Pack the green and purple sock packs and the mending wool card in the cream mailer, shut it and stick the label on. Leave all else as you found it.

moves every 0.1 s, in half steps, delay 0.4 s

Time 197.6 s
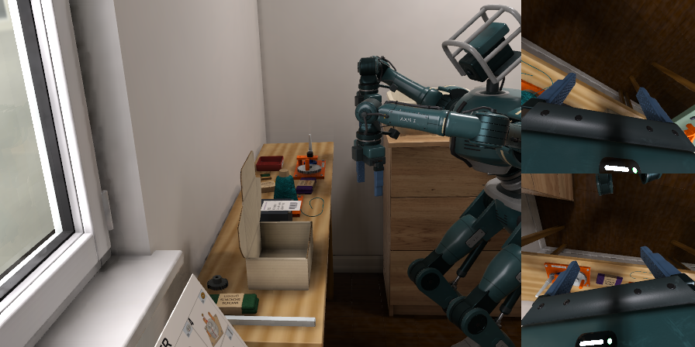C519 R583623710499600500522500402110e604581782 L565637609499600500522500402110e634593579

hold
R491504498500506500500 L495508497495508505500
R480508495500514500460 L488518495490520515500
R460516490500528500460 L480534489483538530500
R437524484500544500460 L472548483476556542500
R419530479500556500468 L472558481472566547500
R408536476500564500500e473504454 L478558481472570547500e554532448
R402538476500568500500e472504445 L489554484474572547500e563536445
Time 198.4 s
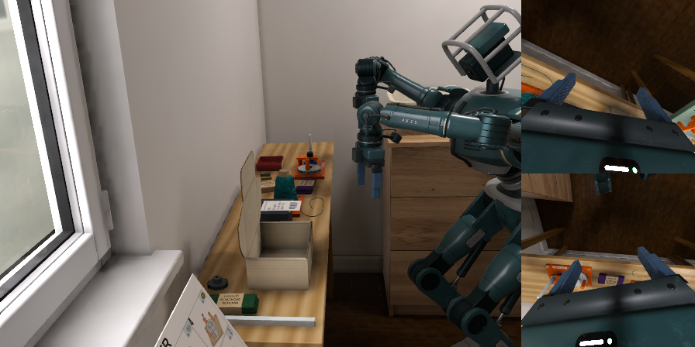C519 R579625709499600500511500401092e603582780 L562641608488599494508495400110e636595576

R400538476501570502500e471508442 L499550488476572546500e572542447
R400538476501570502500e470514438 L507546494474570547500
R399538474499570502500 L515540500472570547500
R404536475499566502500 L520536505471570545500
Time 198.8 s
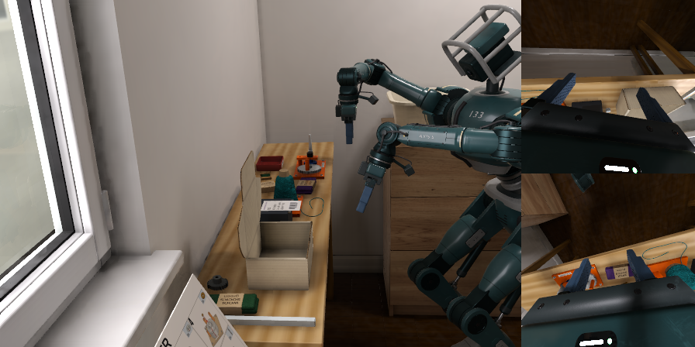C519 R561632704500600500468500405060e597583770 L558653604451587490466470411110e646601566

R411534477499562502500 L523534508469568546500
R431524482501548502500 L524532512467566545500
R451518489501534502500 L530532517467568545500
R471510494501518502500 L535530519464568543500
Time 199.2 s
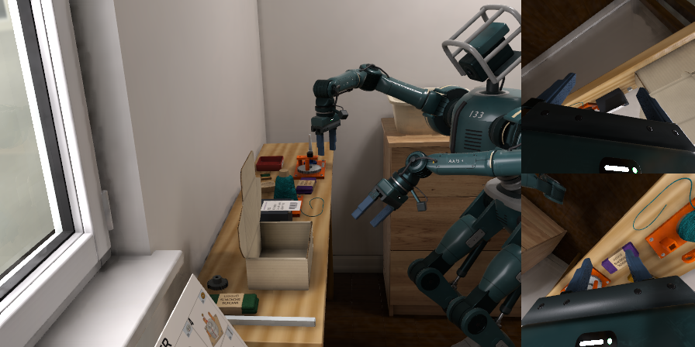C519 R541641699500600500427500432060e590587756 L560662604425565506443439445110e662611557

R487504497498508501500 L541530520462568542500
L545524519461566540500
L549516518461568538500
L550502517458570537500
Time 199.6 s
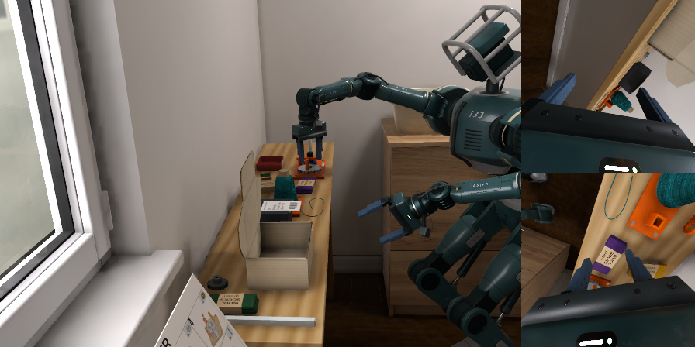C519 R530645697500600500412501453060e587592745 L566668607416544532451414491110e675619554

L547488512458570535500
L544474508456570529500
L537464506453570526500
L533458507450570522500
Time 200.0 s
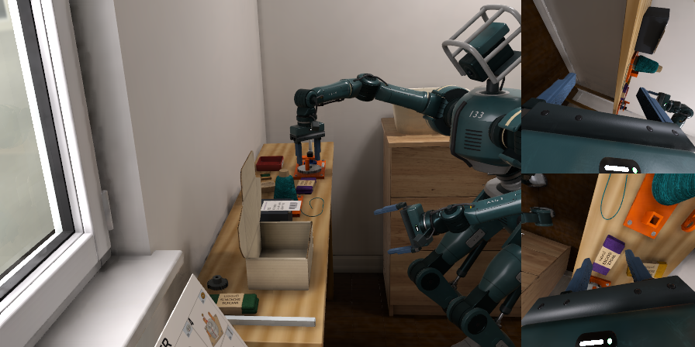C519 R530645696500600500411500454060e587592745 L576672610428536559483408535110e680620554

L529456508445570519500
L526454511445570518500
L524450510442570516500
L521448509442568514500
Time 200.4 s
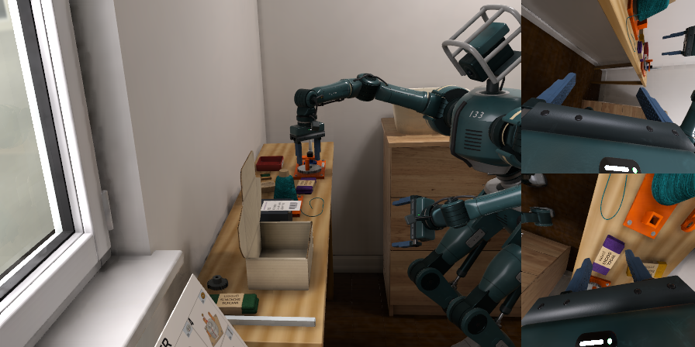C519 R530645696500600500411500454060e587592745 L584666612450545574520423560110e680616553

L518444505440568515500
L518444503439566513500
L515440502439568513500
L512440499441568510500
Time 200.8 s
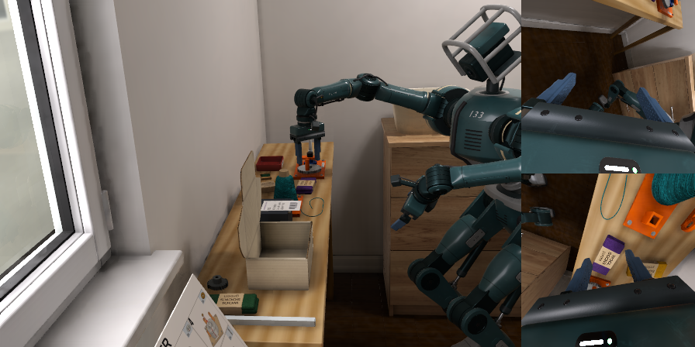C519 R530645696500600500411500454060e587592745 L590656613483574565564459564110e671606555

L509438495438568509500e454426544
L507444494446558509500e466434543
L503456497460546505500
L501474498476528503500
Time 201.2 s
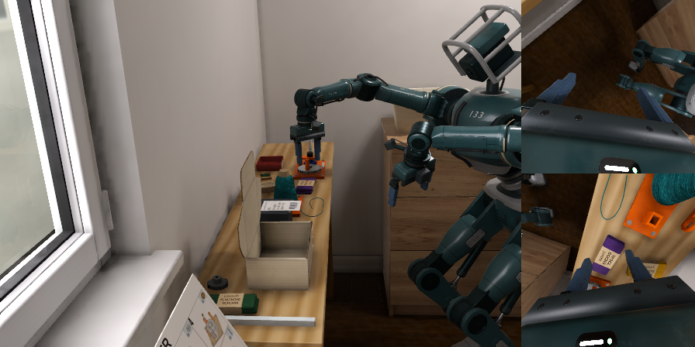C519 R530645696500600500411500454060e587592745 L593644613499595531592489537110e661593561

hold
L502498499498502501500
hold
hold
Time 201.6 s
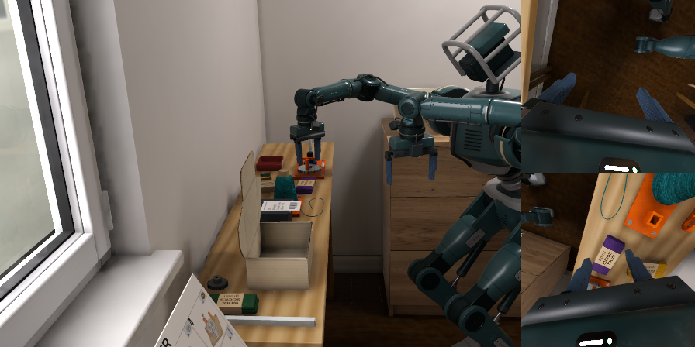C519 R530645696500600500411500454060e587592745 L594634612500600501600500506110e656583568

B504501496
B514502486
B529504472
B543505459
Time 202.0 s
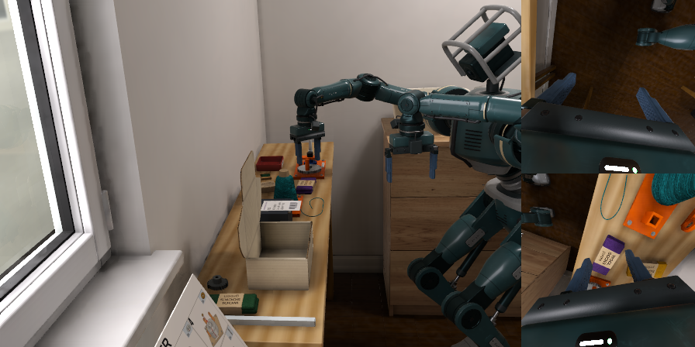C519 R530645696500600500411500454060e587592745 L594634612500600500600500505110e656583568

B553506449
B560506442
B563506438
B563506439
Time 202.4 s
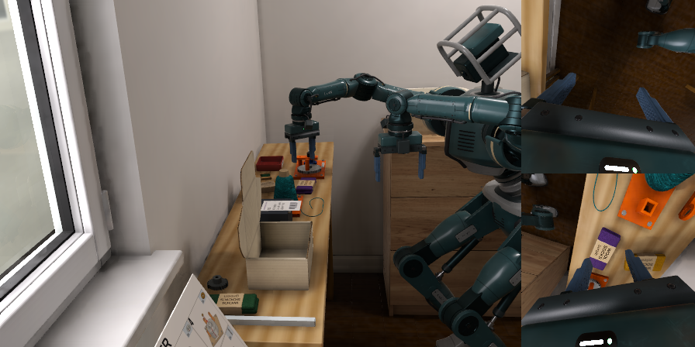C519 R521645704500600500408500460060e582592748 L580634615500600500600500498110e638583567

B559506443
L500500500 B549506452
B538505462
B525503475
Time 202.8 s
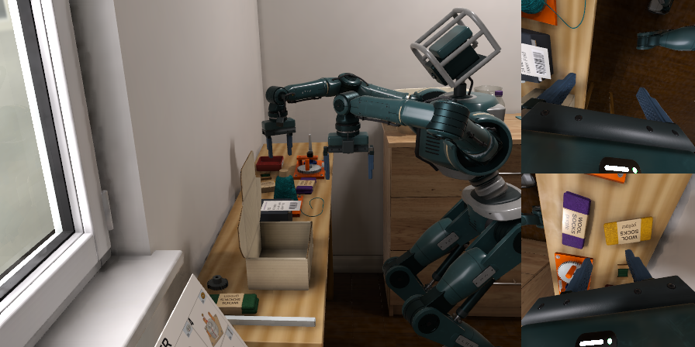C519 R503645722500600500403500475060e572592755 L548634626500600500599500483110e604583568

hold
hold
hold
hold
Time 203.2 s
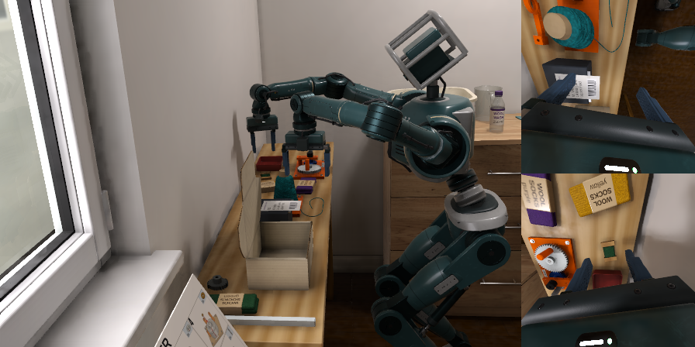C519 R490645740500600499401500488060e561592766 L521634639500600500595500470110e563583576

hold
hold
hold
R503508495 L498496515
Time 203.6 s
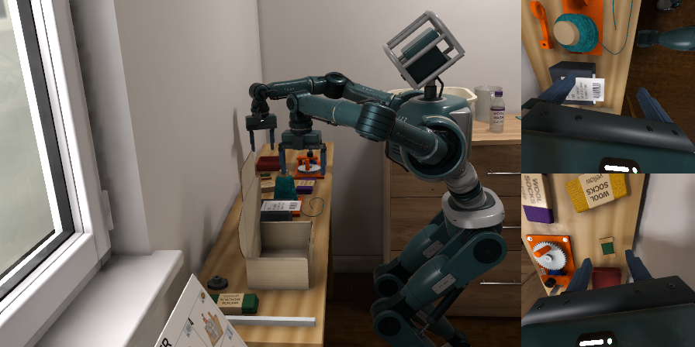C519 R490645740500600499401500488060e561592766 L521634639500600500595500469110e563583576

R504518491501502498500 L497490534502500501468
R504538493503504495500 L495488564505500503500
R505556496503504495500 L491492586510498506500
R505572511501506498500 L488506607512498507500e467486561
R503578524500508500500 L493524616515496508500e466490564
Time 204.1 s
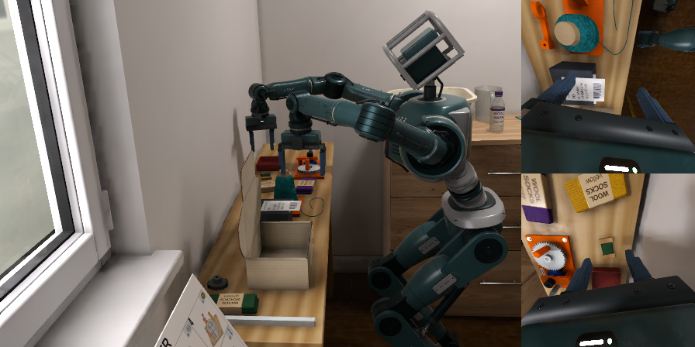C519 R490646740500600500401500488060e561592766 L521634641500600500595500469110e562582578

R500572531499506502500 L501546616514496506500e463500567
R498556530499504504500 L508564610509496504500e462508571
R499534525499502504500 L515574604502496501500e462512586
R499518519499502502500 L518578603497496497500e462516600
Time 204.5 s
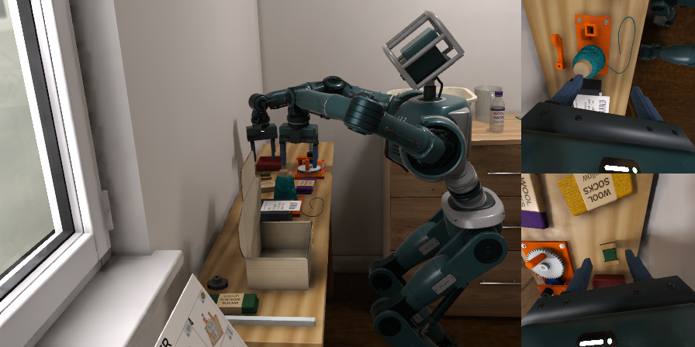C519 R491656740503600501400503492060e560596767 L519633657497600506595505470082e557579587

R499506511 L522578600492496494500
L523574595488496493500
L521564590486496494500
L519550582488496495500
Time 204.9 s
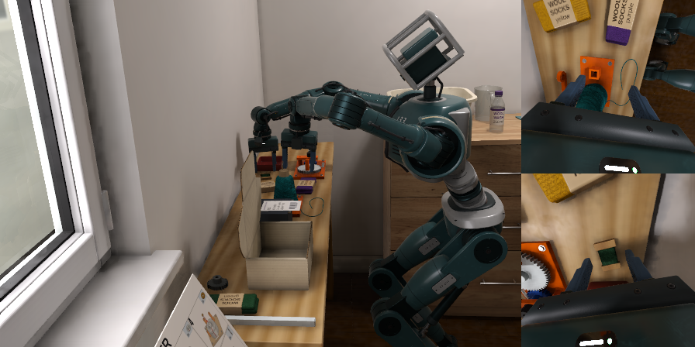C519 R491668746500600500400500495060e561602772 L521647682494599511596509474078e546581608

L515532562493498498500
L509514541
L503504520500500500500
hold
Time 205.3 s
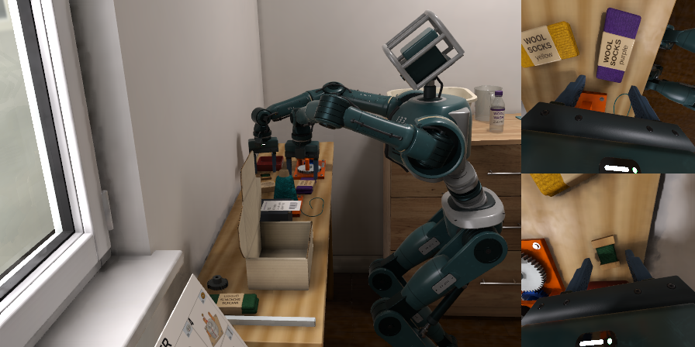C519 R491669747500600500400500495060e561602772 L525661702499600502597501476078e542588632

hold
hold
R500506500500498500500 L499508498
R500512500500496500500 L499518498
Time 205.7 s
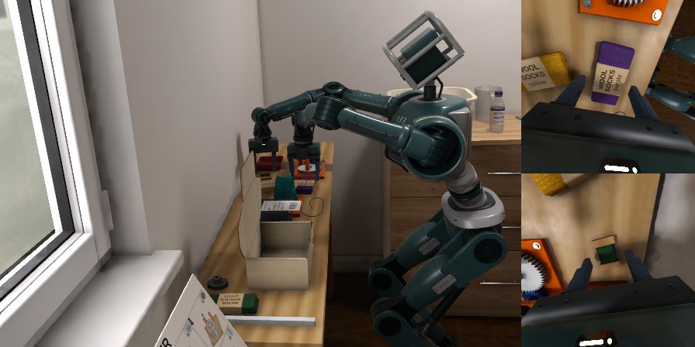C519 R491669747500600500400500495060e561602772 L527664710500600500597500477078e542590638

R502520499500496500500 L501532498
R501524498500496500500 L501540498
R500524500 L501536498500498500500
R500516500500498500462 L499524498500498500468
R500508500 L500510500
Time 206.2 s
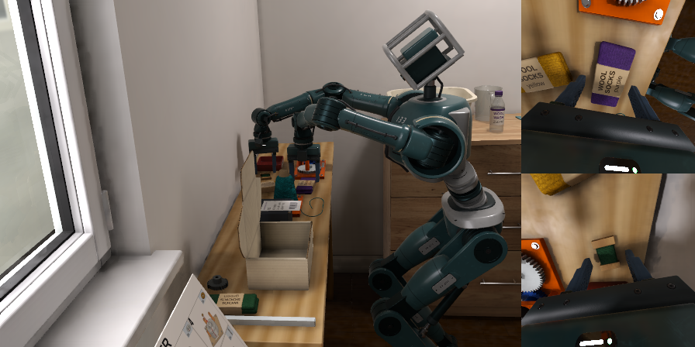C519 R491670747500600500400500494060e561602772 L527666709500600500597500477078e542590638

hold
hold
hold
hold
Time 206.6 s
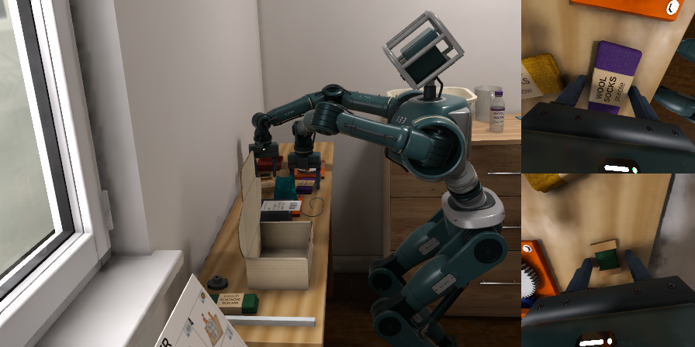C519 R491674747500600500400500492054e561604772 L527672709500600500598500478071e541593639

hold
hold
R502492501 L498490499e503488497
R511472503500502500500 L498470494e506478490
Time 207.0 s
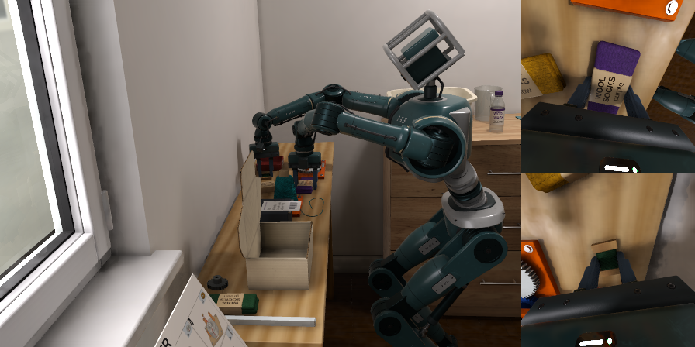C519 R491674747500600500400500492031e561604772 L527672709500600500597500478055e541593639

R527438507500506500500 L498436486500498500500e510462476
R544414508500510500500 L499408475500494500500e513452465
R561402512500512500500 L496388464500492500500e518444453
R577400516499514498500 L498382455500492500500e522444446
R584398518499516498500 L497388451500492500500e523450448
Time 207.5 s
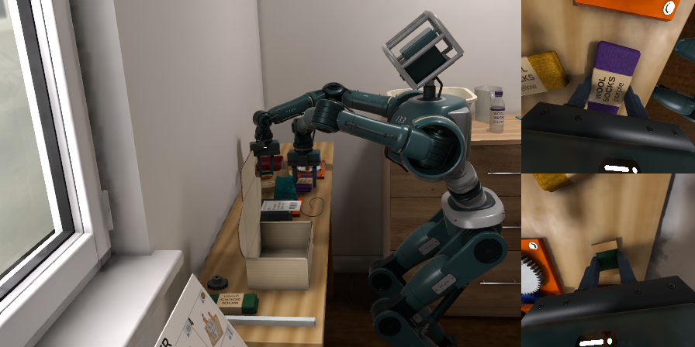C519 R494668747500600500400500494031e563601775 L527666708500600500598500478055e542589637

R586400517499516498500 L498402455499494498500e523458456
R581408515499514498500 L499428465499496498500
R573420515499512498500 L498452478500496500500
R555440512499510498500 L499478490
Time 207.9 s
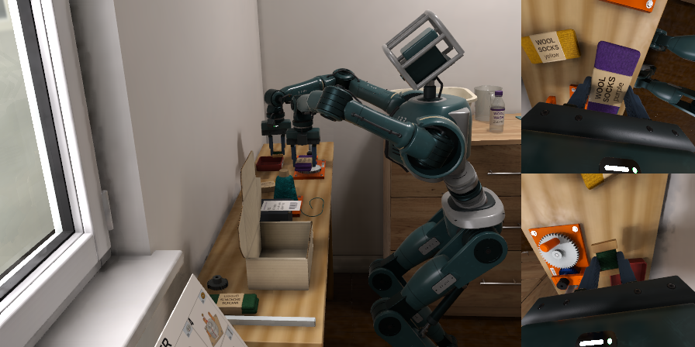C519 R508647751499600500400499503031e575589786 L526643699499600501599501484055e546578626

R536460509 L499492496
R518480503499502498500
hold
hold
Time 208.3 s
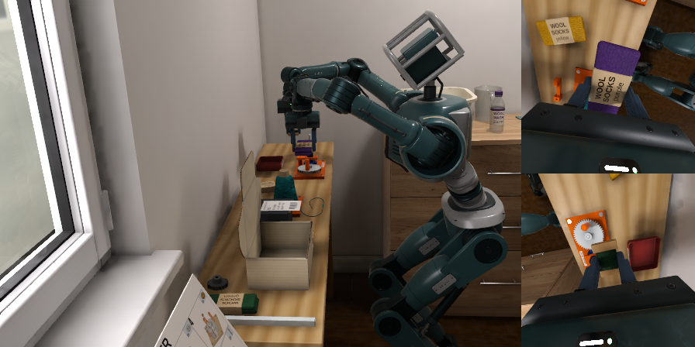C519 R522630754499600500401499512031e587582793 L526632694500600501599500487055e549574621

hold
hold
B499502500
B499505500
L500500500 B499508500
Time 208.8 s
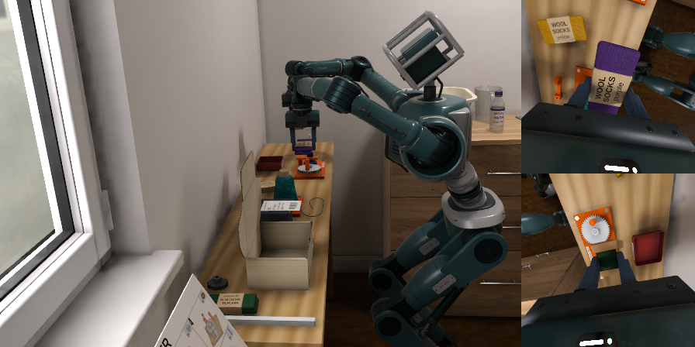C519 R525628755500600500401500513031e589582794 L526631694500600501599500487055e549574621

R500498500 B499511500
B499514500
B499516500
B499518500
B499520500
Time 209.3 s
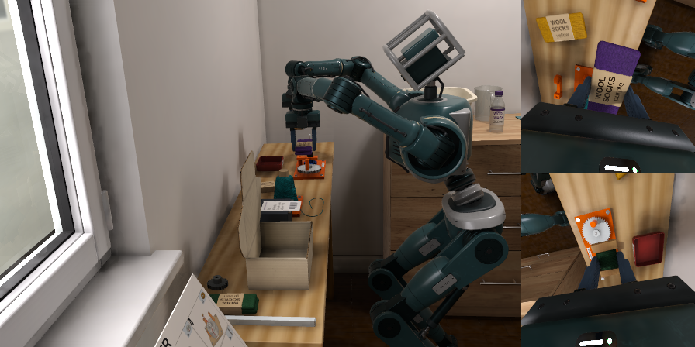C519 R525628752500600500401500513031e589582791 L526632691500600501599500487055e549574618

B499523500
B498526500
B498528500
B498530500
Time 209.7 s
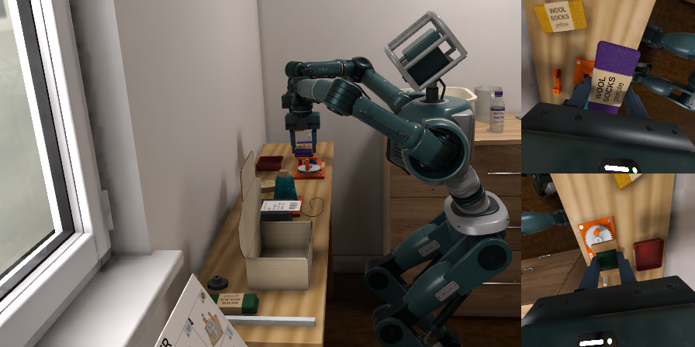C519 R524628746500600500401500513031e588582783 L526632685500600501599500486055e549574611

B498531500
B498533500
B498535500
B498537499
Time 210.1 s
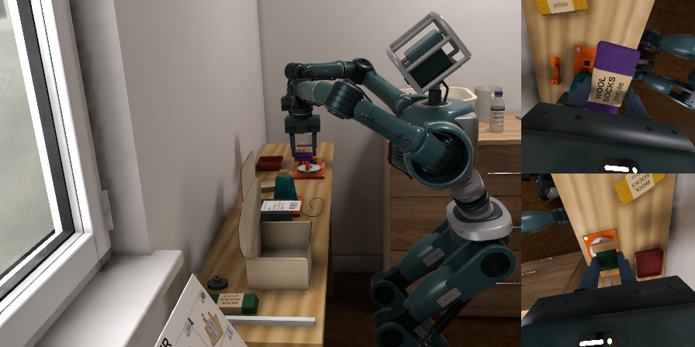C519 R523628735500600500401500513031e588582772 L525631674500600501599500487055e548574600

B497538499
B497539500
B497540500
B498540500
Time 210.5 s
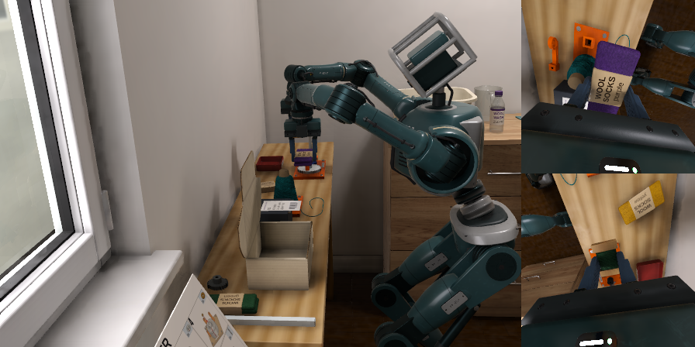C519 R522628723500600500401500513031e587582762 L524632662500600501599500487055e547574589

B498541500
B497542500
B497542500
B497542500
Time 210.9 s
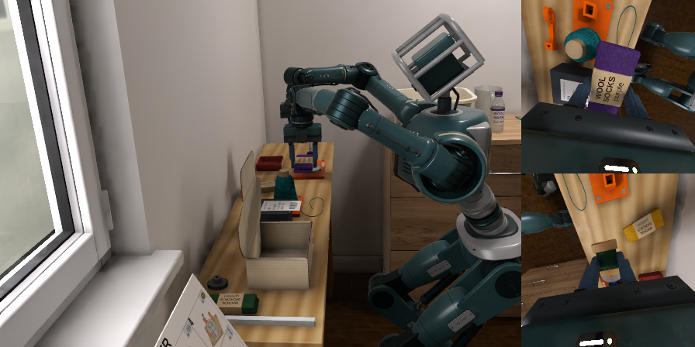C519 R521628704500600500401500513031e586582741 L523632643500600501599500486055e545574569

B497541500
B497542499
B498541500
B498541500
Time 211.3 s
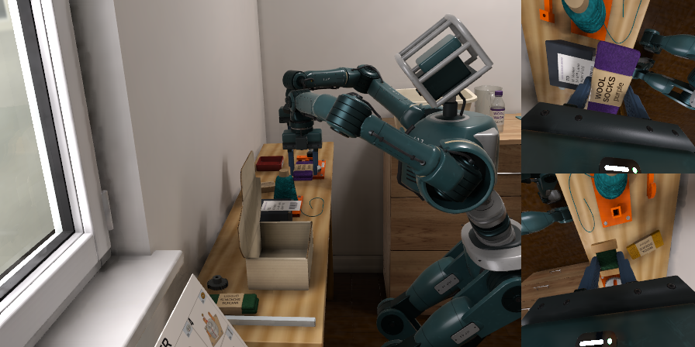C519 R520628689500600500401500513031e585582728 L522632628500600501599500486055e544574556

B497540500
B497539499
B498538500
B498536500
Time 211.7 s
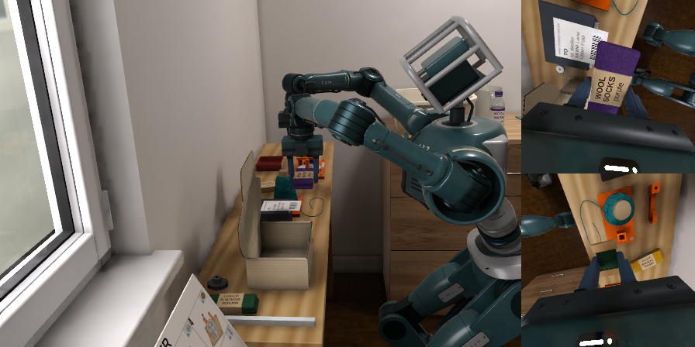C519 R519628670500600500401500513031e583582707 L520631609500600501599500486055e543574534

B498534500
B498533500
B498531500
B498529500
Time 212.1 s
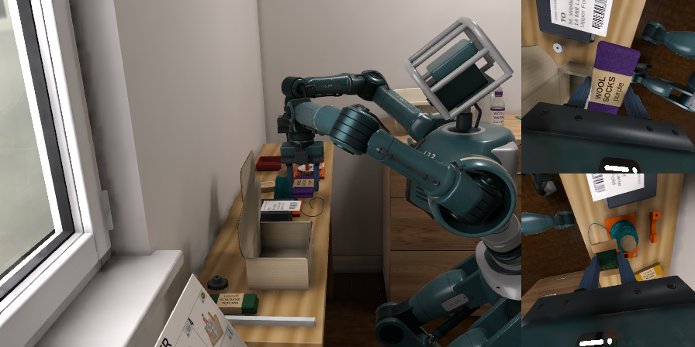C519 R517628654500600500401500513031e582582691 L519632593500600501599500486055e542574519

B498527500
B498526500
B498524500
B499521500
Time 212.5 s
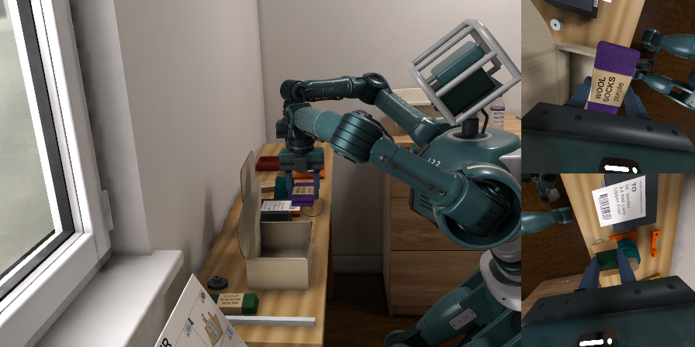C519 R516628642500600500401500514031e581582681 L518632581500600501599500486055e541574508

B499518500
B499515499
B499513499
B499510500
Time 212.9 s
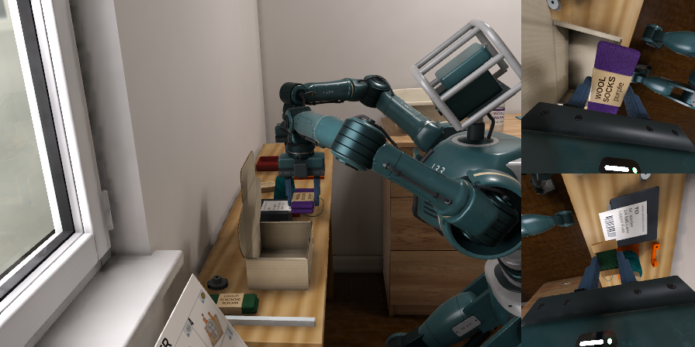C519 R516628630500600500401500514031e580582668 L517632569500600501599500486055e540574495

B500508500
B500505500
hold
hold
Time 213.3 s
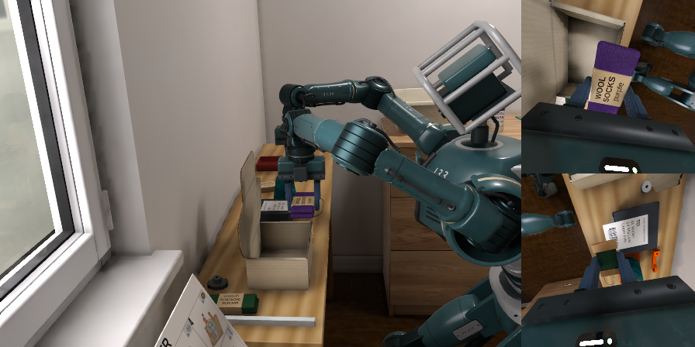C519 R515628624500600500401500514031e580582662 L517631563500600501599500486055e539574490

hold
hold
hold
L492514502501500502500
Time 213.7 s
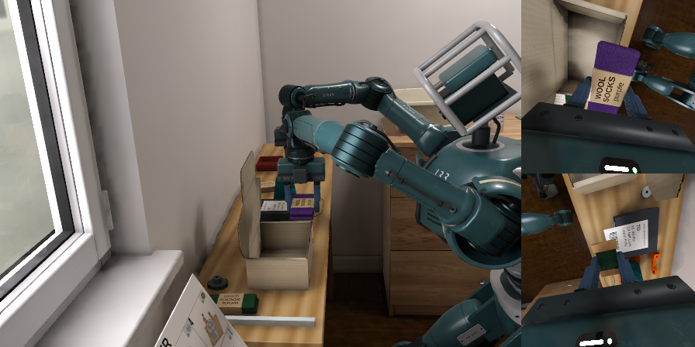C519 R515628622500600500401500514031e580582661 L516632561500600501599500486055e539574489

L483532505503500503500
L465556510503498503500
L452572513503498503500
L444572516500498500500
L446564515498500499500
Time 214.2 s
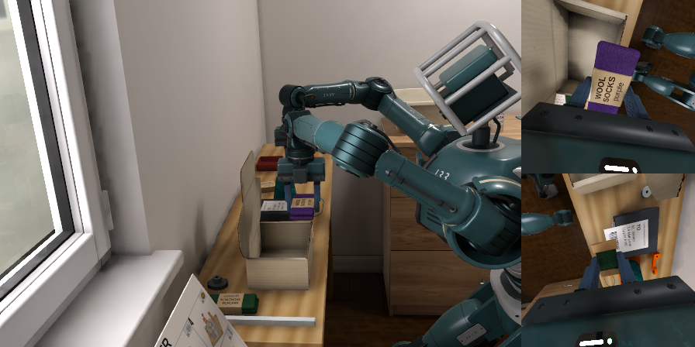C519 R515628622500600500401500514031e580582661 L515633562499600501599501486055e538575489

L459556509497500497500
L474558505498500499500
L488568501
L496576501e489530511
